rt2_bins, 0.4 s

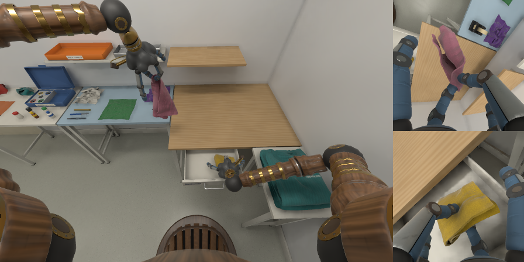R 537 -195 758, 70 -6 -71, -71 -10 -69, 8, tips 0 -11 178, 116 0 177, -2 16 180, -116 0 177. L 744 203 1263, 36 -12 -93, 35 94 1, 0, tips 0 11 176, 116 0 177, 1 -9 175, -115 0 177. Base. Head 0 52. Camera 112 0 1658, 61 0 -79, 0 -100 0

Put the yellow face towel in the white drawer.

0 129 128 124 125 129 128 255 128 128 128 128 128 128 128 128 128 128 128 128 128 128 128 128 128 128 254 128 128 128 128 128 128 128 128 128 128 128 128 128 128 128 128 128
